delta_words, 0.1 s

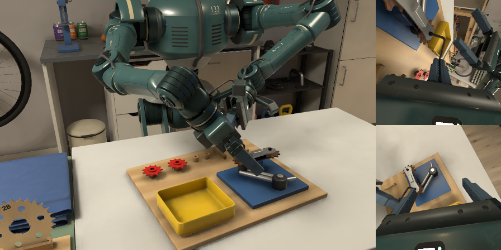R 116 340 609, 66 74 13, 20 0 -98, 110. L 82 360 728, -43 48 -76, -24 -87 -42, 3. Base. Camera 1271, 0 41 91, 100 1 0

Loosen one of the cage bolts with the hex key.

R down 1 tipaway 0 L left 5 down 2 near 10 tipaway 1 ccw 10 close 3 B500500500
